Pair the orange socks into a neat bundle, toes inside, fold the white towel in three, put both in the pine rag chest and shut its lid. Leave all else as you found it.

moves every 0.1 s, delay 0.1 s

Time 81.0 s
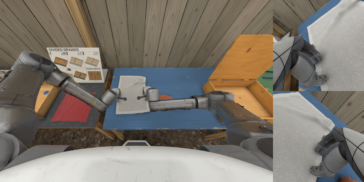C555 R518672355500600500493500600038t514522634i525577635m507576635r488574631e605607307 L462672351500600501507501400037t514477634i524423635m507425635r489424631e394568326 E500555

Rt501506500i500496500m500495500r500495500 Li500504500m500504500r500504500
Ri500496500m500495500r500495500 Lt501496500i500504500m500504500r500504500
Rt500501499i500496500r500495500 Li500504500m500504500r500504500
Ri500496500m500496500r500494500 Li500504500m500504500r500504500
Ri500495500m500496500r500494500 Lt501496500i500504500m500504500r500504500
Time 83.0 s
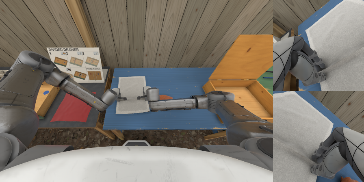C555 R518672355500600500493500600013t514523634i525552635m507553634r489551632e605607307 L462672351500600500507500400010t515473635i524447635m506447635r489448631e394568326 E500555

Rt503527493i497489495m499494498 Lt502478495i498507497m500505498
Rt502523493i497490495m499493498 Lt503473492i498510496m499507497
Rt502521494i497490495 Lt502477493
Rt502521494m500494498 Lt502477493i498509496m499507497
Rt502521494 Lt502477493i497509496
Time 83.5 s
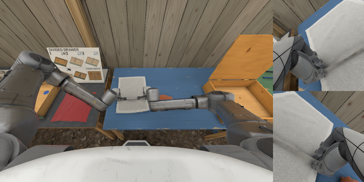C555 R518672355500600500493500600002t516533633i524550634m506551635r489551632e605607307 L462672351500600500507500400000t516466634i524450634m506449635r489449631e394568327 E500555

Rt502521493m500494497 Lt502476493
Rt502521493 Lt502477492i497510495
Rt502521493 Lt502476492
Rt502521493 Lt502477492i498511495
Rt502521493 Lt502477492
Rt502521493 Lt502477493
Rt502521493 Lt502477492
Rt502521493 Lt502477492
Rt502521493 Lt502477492
Rt502521493 Lt502477492
Rt502521493 Lt502477492
Rt502521493 Lt502477492
Rt502521493 Lt502477492
Rt502521493 Lt502477492
Rt502521493 Lt502477492
R501503499t502521493 L499503499t502477492
R501497499t502521493 L499497499t502477492
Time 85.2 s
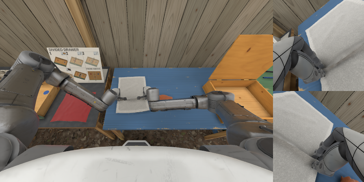C555 R518672355500600500493500600002t516533633i524550634m506551635r489551632e605607307 L462672351500600500507500400000t516465634i520449635m506449635r489449631e394568327 E500555

R501489499t502521494 L499489500t502477492
R500477499t502521494 L499476500t502477492
R500468498t502520494m500493497 L500467498t502477492e495475501
R500469498t502520494 L500469498t502477492e498475502
R501477499t502520493 L500478498t502477492
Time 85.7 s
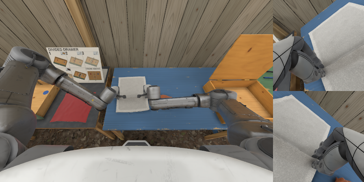C556 R519662354500600500493500600001t516534634i525551634m507552635r489551632e607603308 L462662350500600500507500400000t516465634i520448635m506449635r489449631e391559326 E500555

R500488500t502521493 L500488499t502477492
Rt502521493 Lt502477492
Rt502521493 Lt502477492
Rt502521493 Lt502477492
Rt502521493 Lt502477492
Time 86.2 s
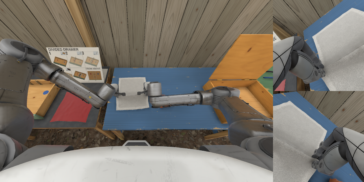C556 R518658354500600500493500600001t516534634i525551634m507552636r489551632e607602309 L462657350500600500507500400000t516465634i520448635m506449635r489449631e391557325 E500555

R500498499t502521493 L501498499t502477492
R500492500t502521493e501493504 L500492501t502477492
R500482502t502521493e501489507 L500482502t502477492
R500467505t502521493e502482511 L500467505t502477492
R500455507t502521493e501476515 L500455507t502477492
R500447508t502521493e501470517 L500447508t502477492
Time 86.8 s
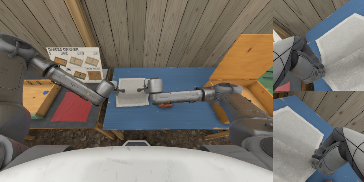C556 R518648356500600500493500600001t516534634i525551634m507552636r489551632e608598311 L462648352500600500507500400000t516465634i520448635m506449635r489449631e390551325 E500555

R499444508t502521493e500469517 L500444508t502477492
R499442509t502521493e499466517 L500442509t502477492
R500442509t502521493e499465516 L499443509t502477492
R500443509t502521493e498464515 L499443509t502477492
R499446511t502521493e496466514 L499446511t502477492
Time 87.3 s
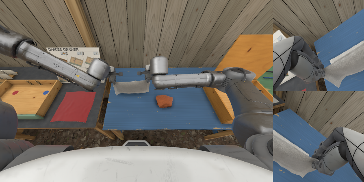C556 R518617361500600500493500600001t516534634i525551634m507552636r489551632e608578321 L461617357500600500507500400000t516465634i520448635m506449635r489449631e386524318 E500555

R498458517t502521493e494472512 L499458517t502477492
R498474525t502521493 L499474525t502477492
R498496535t502521493 L498496536t502477492
R497513543t502521493 L497513543t502477492
R498527544t502521493 L496527543t502477492e513520518
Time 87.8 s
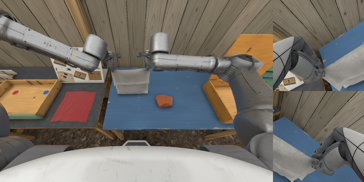C555 R517608376500600499493501600001t516534634i525551634m507552636r489551632e604570326 L460607373500600500507500400000t516465634i520448635m506449635r489449631e387517317 E500555

R497534541t502521493 L497533540t502477492e514524519
R498537536t502521493 L497536537t502477492e516529520
R498538534t502521493 L497538535t502477492e515533519
R498537535t502521493 L497538534t502477492e516533518
R498539534t502521493 L497539534t502477492
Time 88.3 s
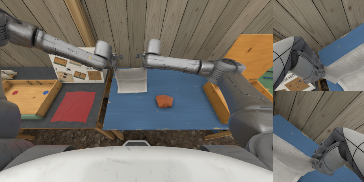C556 R515626396500600499493501600001t516534634i525551634m507552636r489551632e596578327 L459626392500600499507499400000t516465634i520448635m506449635r489449631e395530325 E500555

R498538529503500501500t502521493 L498538530503500500500t502477492
R499537522506500501500t502521493e486521498 L499537522506500500500t502477492
R501534507511500501500t502521493 L499534506510500501500t502477492
R502530491514500501500t502521493 L500530491514500501500t502477492
R501528475516500501500t502521493 L502527475516500501500t502477492e491541496
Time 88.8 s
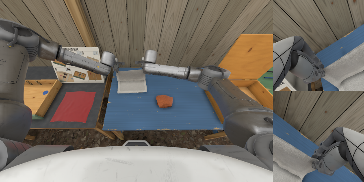C556 R515643404499599511493489599001t516534634i525551635m507552636r489551632e592589324 L458643401498599511507511401000t516465634i520448635m506449635r489449631e396548328 E500555

R502526466515500501500t502521493 L503526466516500501500t502477492
R502525460514499501500t502520493 L504525460514500501500t502477492
R503525457513499501500t502520493e515534470 L503525457513500500500t502477492e493539492
R503525456513500501500t502520493e513532469 L503524456512500500500t502477492e496538492
R503525455512500501500t502520494e511531468 L504524456512500500500t502477492e499539492
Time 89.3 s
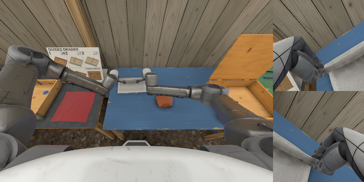C556 R516654390498595532493468594001t516535633i525551635m507552636r489551632e599603313 L459654386497595533507533406000t516465634i520448635m506449636r489449631e392562326 E500555

R502523456512500501500t502520494e509529468 L504523457512500501500t502477492e502539492
R502521459511500501500t502520494e507526470 L504521459511500501500t502478492i501513494e504538492
R501517468508499501500t502520494 L503517468508500500500t502478492e504529493
R501512478505499501500t502519494 L502512478505500500500t502478492
R500506489t501513496i498495498m499498497r500505500 L501506489503500500500t501485495i500505498m500500498r500495501
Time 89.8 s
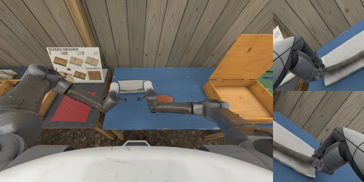C555 R517664372497587549494451587000t516536634i525552635m508553637r489551632e603618298 L460664368496587549506549413000t516464634i524448635m506449636r489449631e393582321 E500555

R500502495501500500500t500502499i500509501m499511500r500516501 Lt500497499i501491501m501488500r500488501
Rt499495500i501517501m499517499r500518500 Lt499506500i501482501m501484500r500483501
Rt499493501i500519500m499517500r500511499 Lt499508501i500481501m500485500r500488499
Rt499492501m500510499r500508499 Li500486500m500489500r500491499
Rt499497501i500505500 Li500495499r500495499
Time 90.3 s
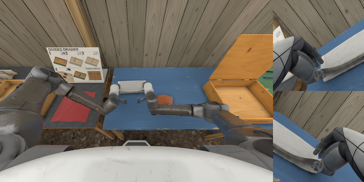C555 R517664371497587550494450586025t515530634i525571636m506572635r488569631e603618297 L461664367496587550506550414024t515470634i525428636m506430635r489432631e393583321 E500555

Rt500499500r500503500 Lt500501500i500500499m500498500r500496500
Ri500499500
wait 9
R502495496500499500500t499496500i500504500m500503501r500504500 L499494496500501500500t499503500i500497501m500497500r500497500
R504489494500498500500t499493500i500507500m500507501r500507500 L498489493500503501500t499507500i500493501m500493500r500493500
R505483493499494499500t499492500i500508500m500508500r500508500 L496483492499506502500t499508500i500492500m500492500r500492500
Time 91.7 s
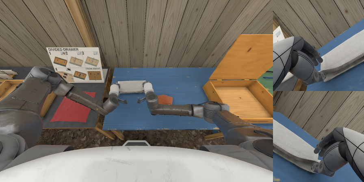C556 R517664370496587550493450586028t515529634i525572636m507573635r488573631e604618296 L461664366496587550506550414027t515471634i525428635m506428635r489427631e393582321 E500555

R505480494497490497500 L496480494497510503500m500494500e485472500
R504480498496486496500 L497480499496514503500e483464500
R502482502496484495500 L498482502495516504500e481467496
R501485505496482495500 L499486504495517504500e479474491
R499489505495482495500 L500489505494518504500
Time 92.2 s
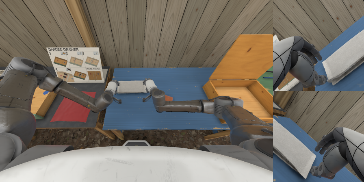C555 R519655369492589545474455586043t514521634i525580636m507581635r488581631e613607300 L459655365501589546487545412043t514479634i525420635m506419636r489419631e385569320 E500555

R498494505495482495500 L501494506495519504500
R497499506495482495500e506470516 L502499507495519504500
R498503508496482495500e503471516 L502503508495518504500
R497503508496482496500e499472517 L503503508494518504500
R496503508495482496500e496473518 L503503508494518504500
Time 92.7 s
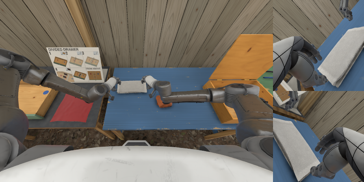C555 R518654372488593534442466574043t514521634i525580636m507581635r488581631e618589309 L460654368507593535453534419043t514479634i525420635m506419636r489419631e380557318 E500555

R496503507495482495500e493472520 L503503508495518504500
R496503507495482495500 L503503508495518504500
R496503507495483495500 L503503508495517504500
R495503508495483495500 L503503508495517504500
R495503508496482495500 L504503508494518504500
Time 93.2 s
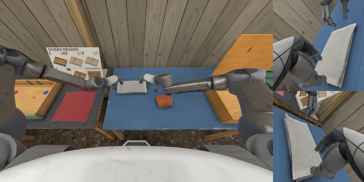C556 R516656375488597523421477556043t514521634i525580636m507581635r488581631e615577317 L462656372509596525430524433043t514479634i525420635m506419636r489419631e380555318 E500555

R496503507496482495500 L503503508494518504500
R496503507495483495500 L503503507495518504500
R495503507495483495500 L503504507495517504500e503534496
R495503508495482495500 L504504507495517504500e510529502
R496503508495482495500 L504504507495518505500e515522507
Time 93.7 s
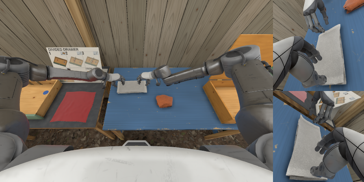C556 R513659380491599510404489527043t514521634i525580636m507581635r488581631e598559330 L463659376507599512409511459043t514479634i525420635m506419636r489419631e380569315 E500555

R496503507496483495500 L505503507495518504500e520517512
R496503506496483495500 L505503507495517504500e523514514
R496503506496484495500 L505502506495515504500
R497502505497488496500 L504501505497512503500
R498501502498492497500 L503500503498508502500
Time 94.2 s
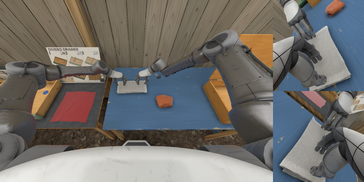C556 R511661383497600502400497500043t514521634i525580636m507581635r488581631e582554336 L465661379502600502401502485043t514479634i525420635m506419636r489419631e387574320 E500555

hold
L501499499500501501500
hold
hold
R500506499 L501506500
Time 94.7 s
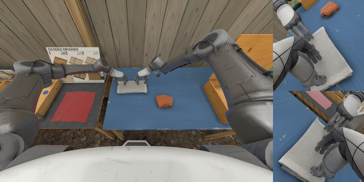C556 R511661384500600500400500493043t514521634i525580636m507581635r488581631e577554337 L465661380500600500400500493043t514479634i525420635m506419636r489419631e391575322 E500555

R501513499 L502513501
R501520498 L503520501
R501521498 L502521501
R501517498 L502518499
R501511499 L501511499
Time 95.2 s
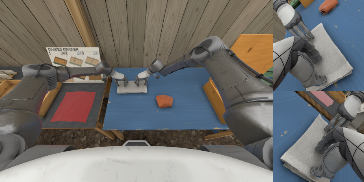C556 R511669383500600500400500493043t514521634i525580636m507581635r488581631e576561337 L466668381500600500400500493043t514479634i525420635m506419635r489419631e394580322 E500555

R501507498
Rt500502500i500498500m500499501r500498500 L500505499t501496500i500501500m500501500r500501500
Rt501506500i500495500m500496501r500495500 Lt501493500i500504500m500505500r500505500
R500505499 L501505499
Ri500495500m500495500r500495500 Li500504500r500505500
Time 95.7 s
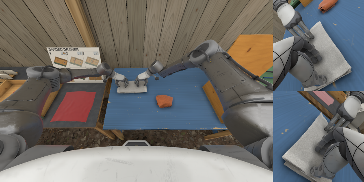C555 R511670385499600500400499493041t514522634i525579636m507579635r488578631e575563338 L467670382501600501400501493040t514477635i525421635m506421635r489422631e395582323 E500555

Rt501505500i500494500m500495500r500495500 Lt501494500i500504500m500505500r500505500
Rt501505500i500494500m500495500r500495500 Li500504500m500505500r500505500
Rt501505500i500493500m500494500r500495500 Lt501494500i500505500r500505500
Rt501506500i500498500m500499500r500495500 Lt501493500i500505500m500501500r500505500
Rt501506500i500498499r500495500 Li500506500m500499500r500505500
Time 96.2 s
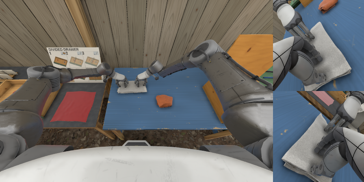C555 R510670385499600500400499493035t514525635i525576636m507576636r488571631e575563338 L467670383501600501400501493033t515474635i525423636m506425636r489428631e395582323 E500555

Rt501507500r500495500 Lt501493500i500502500r500505500
Rt501507499r500495500 Lt501497499i500503499m500501500r500503500
Ri499495499m499497499r500502500 Lt501489497i499508498m500504499r500500499
Rt501514496i499490498m499495498 Lt502481494i499513497m500506499
R503506498t502521494i499486497m499493498 Lt502476492i498516496m500508498
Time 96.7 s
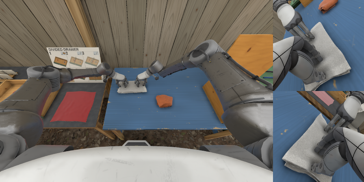C555 R510670385499600500400499493031t515529634i525577636m507577635r489566631e575563338 L467670383501600501400501493026t516467634i525425636m507425635r489432631e395582323 E500555

Rt502521493i499485496m500493498 Lt501483494
R502505499t501514496 Lt500489496r500500501
R501505499t500508497i499487497m500495499 L498504499t500490497
R501505499t499507497 L499505499t500490496
R500505499t500508497i499488497r500499500 L500505499t500490496r500501500
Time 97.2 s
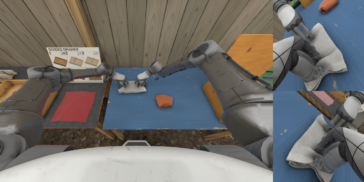C555 R510670384498600500400498493012t518544631i525572635m506572634r489568631e575564338 L468670382501600501400501493013t518456631i524427635m507427635r489432631e395582323 E500555

R500505499t500509497i499488497m500496499 L500504499t500489496i499513497
R500505499t500509497r500499500 L501504499t500489496
R500504499t500510497r500499500 L501505499t500489496m500505499
R500504499t500510496i499489497 L501505499t500488496i499512497r500501500
R499505499t500510496m500497499 L501504499t500488496
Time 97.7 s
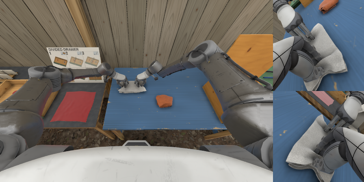C555 R509670384499600500400499493010t518543631i525569635m506570634r489567631e574564338 L468670382501600501400501493011t518456632i525430635m507429634r489433631e396582323 E500555

R499505499t500511496r500499500 L502504499t500488496i499512497m500505499
R499505498t500511497m500497500 L503505499t501487495r500501500
R498504498t500511496 L503505499t501486495
Rt500512496i499491498m500497500 L503505499t501486495i499511497
R498505499t500513495i499491497m500496499r500499500 L503505499t501486495m500504499r500501501
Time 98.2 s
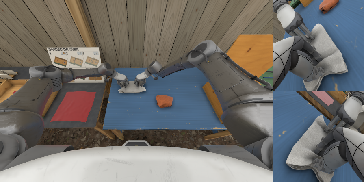C555 R508670384499600500400499493009t517542632i525566634m506568634r489565631e574564338 L469670383501600501400501492010t517457632i525432635m507431635r489435631e397582324 E500555

R498505499t501513495 L503505498t501485494i499511496
R497505498t501513495i499491497 L503505498t501485494m500505498
R497505498t501513495 L504505499t501485494
R497505498t501514496 L504505499t501485495
Rt501514495 Lt501484495
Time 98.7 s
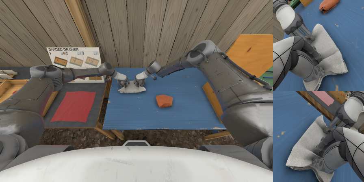C555 R507671384499600500400499493008t517542632i525564634m507567634r489564631e573564338 L471670383501600501400501492009t517458632i525433635m507432634r489436631e398582324 E500555

R498504498t501514495 L502504498t501484494
R498499498t501514495r500499500 L502499498t501484494
R499493498t501514495 L502493498t501484494
R500483498t501514495 L501483498t501484494
R500474498t501514495i498491498m500496500 L501474498t501484494
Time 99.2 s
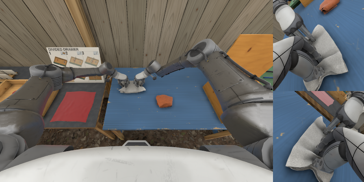C556 R506669384500600500400500493007t517543632i525564634m507567634r489564631e573562338 L471669382500600501400500493009t517458633i525433635m507432634r489436632e397581324 E500555

R501469498t501514495 L500469498t501485494m499504499
R501471498t501514495m500496499r500499500 L501470498t501485494
R501476499t501515494i499490496m500495498r500498500 L501476499t501485494
R501483499t501516494 L501483499t501485494i498511497r500501499
R501491499t501516494 L500491499t501485494
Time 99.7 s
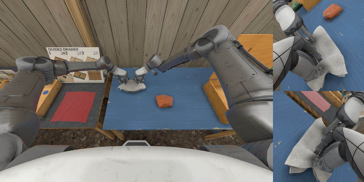C556 R506655383500600500400500493006t517543633i524564635m507566634r489562631e576549338 L471655382500600501400500493009t517457633i525433635m506432635r489435632e393570325 E500555

Rt501516494i499490497 Lt501485494
Rt501515494 Lt501484494m500505498r500501500
Rt501515494r500499500 Lt501484494
Rt501516494i498489496 Lt501484494
Rt501516494m499495498 Lt501484493
Rt501516494 Lt501484493
Rt501516493r500499500 Lt501484493
Rt501516493 Lt501484494
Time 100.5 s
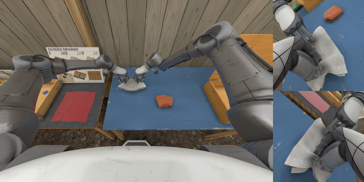C556 R506654383500600500400500493006t517543633i525564635m506566634r489561631e576548338 L471654382500600500400500493008t517457633i524433635m506432635r489436631e393570324 E500555

Rt501516493 Lt501484494
Rt501516493 Lt501484494
Rt501516494 Lt501484493
R502497497t501516494 L502496497t501484493i499512496
R505492494t501516494 L504491495500501500500t501484493
R508483489500501500500t501516493 L507484490t501484494
R512475483500502500500t501516493 L510475485500502500500t501484494
R515468479500503500500t501516493 L513468481500503500500t501484494
R517466476500503500500t501516493 L514465479500503501500t501484493r500501500
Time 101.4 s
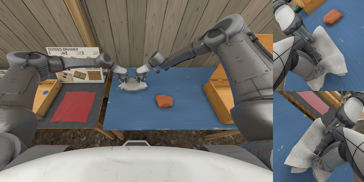C556 R510647378500600500400500495006t517543633i525564635m506566634r489561631e584538335 L474647377501600501400501495008t517457633i525433635m506432635r489436631e391562324 E500555

R517466476499503500500t501516494 L515465479500503500500t501484493
R517467478499502500500t501516494 L514466480499503500500t501484493
R514471482499502500500t501516494 L512472483t501484494
R510479486t501516493 L509480488499502500500t501484494
R506488492499501500500t501516493 L505488492t501484494
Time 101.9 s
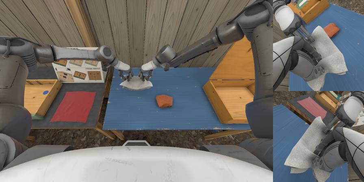C556 R517632369499600500400499499006t517543633i525564635m506566634r489561631e593525330 L480632369500600500400500499008t517457633i525433635m506432635r489437631e390552325 E500555

R502495496t501516493 L502494496t501484493
Rt501516494 Lt501484493
Rt501516494 Lt501484493
Rt501516494 Lt501484494
Rt501516493 Lt501484494
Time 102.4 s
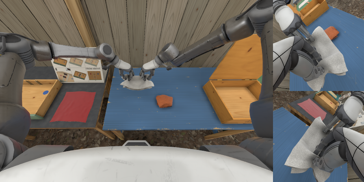C556 R518629367499600499400499500006t517543633i525564635m506566634r489561631e595522328 L482629367500600500400500500008t517457633i525433635m506432635r489437631e390550325 E500555

Rt501516493 Lt501484494 B500499500
Rt501516493 Lt501484493 B499495500
Rt501516493 Lt501484493m500506498 B499489500
Rt501516494 Lt501484493 B498482500
Rt501516494 Lt501484493 B497476500
Rt501516494 Lt501484494 B496470500
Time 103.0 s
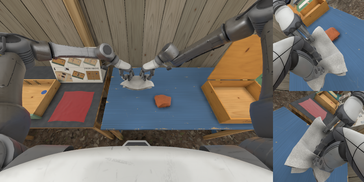C556 R519629367500600499400500500006t517543633i525564635m506566634r489561631e596522328 L482629367501600500400501500008t517457633i525433635m506432635r489437631e391550325 E500555

Rt501516493 Lt501484494 B496464499
R501499499t501516493 Lt501484494 B495458499
Rt501516493m500495498 Lt501484493 B494453499
Rt501516493 Lt501484493 B494449500
Rt501516494 Lt501484493 B494445500
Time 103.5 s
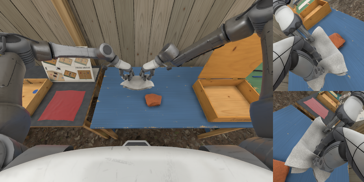C556 R519629367500600499400500500006t517543633i525564635m506566634r489561631e593522328 L482629367500600500400500500008t517457633i525433635m506432635r489437631e388550325 E500555

Rt501516494 Lt501484494 B493440499
Rt501516494 Lt501484494 B492436499
Rt501516493 Lt501484494 B492432499
Rt501516493 Lt501484493 B492430499
Rt501516493 Lt501484493 B491428499
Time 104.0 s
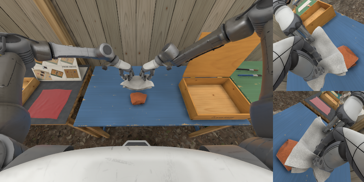C556 R518629367500600500400500500006t517543633i525564635m506566634r489561631e595522328 L482629367500600500400500500008t517457633i525433635m506432635r489437631e390550325 E500555

Rt501516493 Lt501484493 B491425499
Rt501516494 Lt501484494 B491424499
Rt501516494 Lt501484494 B491422499
Rt501516494 Lt501484494 B490422499
Rt501516493 Lt501484493 B491422499
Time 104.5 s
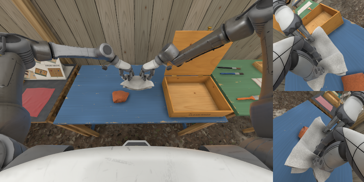C556 R518629367499600499400499500006t517543633i525564635m506566634r489561631e595522328 L482629367500600500400500500008t517457633i525433635m506432635r489437631e390550325 E500555

Rt501516493 Lt501484493 B491423499
Rt501516493 Lt501484493 B491424499
Rt501516493 Lt501484493 B490425499
Rt501516494 Lt501484494 B491427499
Rt501516494 Lt501484494 B492430499
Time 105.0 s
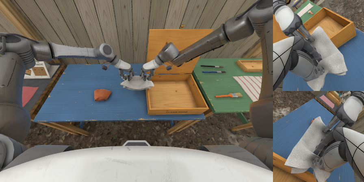C556 R518629367499600499400499500006t517543633i525564635m506566634r489561631e591522328 L482629367500600500400500500008t517457633i525433635m506432635r489437631e386550325 E500555

Rt501516494 Lt501484494 B492434499
Rt501516493 Lt501484493 B492437499
Rt501516493 Lt501484493 B493440499
Rt501516493 Lt501484493 B494444499
Rt501516493 Lt501484494 B494449499
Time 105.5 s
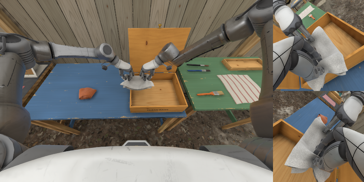C556 R518629367499600500400499500006t517543633i525564635m506566634r489561631e594523328 L482629367500600500400500500008t517457633i525433635m506432635r489437631e389550325 E500555

Rt501516494 Lt501484494 B494454500
Rt501516494 Lt501484494 B495460500
Rt501516494 Lt501484493 B496465500
Rt501516493 Lt501484493 B497471499
Rt501516493 Lt501484493 B497477499
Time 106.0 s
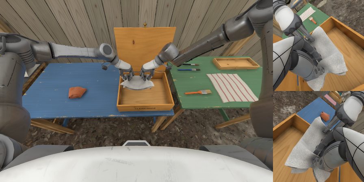C556 R518629367499600500400499500006t517543633i525564635m506566634r489561631e593523328 L481629367500600500400500500008t517457633i525433635m506432635r489437631e388550325 E500555

Rt501516493 Lt501484493 B498483500
Rt501516493 Lt501484494 B499490500
Rt501516494 Lt501484494
Rt501516494 Lt501484494
Rt501516494 Lt501484493
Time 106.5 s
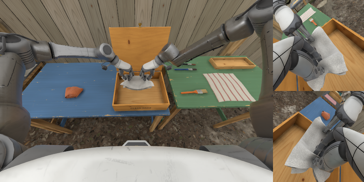C556 R518629367499600499400499500006t517543633i525564635m506566634r489561631e594523328 L482629367500600500400500500008t517457633i525433635m506432635r489437631e389550325 E500555

Rt501516493 Lt501484493
Rt501516493 Lt501484493
Rt501516493 Lt501484494
Rt501516493 Lt501484494
Rt501516494 Lt501484494
